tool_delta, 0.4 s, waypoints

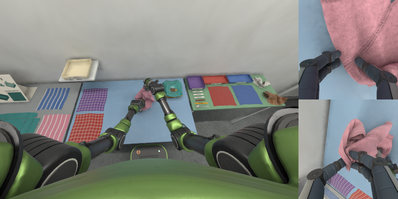R -31 772 547, -25 89 38, 43 45 -78, 0, tips 0 -7 142, 12 9 145, -12 8 145. L -77 996 432, -1 100 -2, 44 2 90, 28, tips 0 22 145, 12 -23 147, -12 -23 146. Base. Camera 1774, 0 88 48, 100 0 0

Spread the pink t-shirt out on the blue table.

R501499501500499499500t500514493i500488495m500489495 L500501503501500500474t500482494i500515495m500514496 B500500500
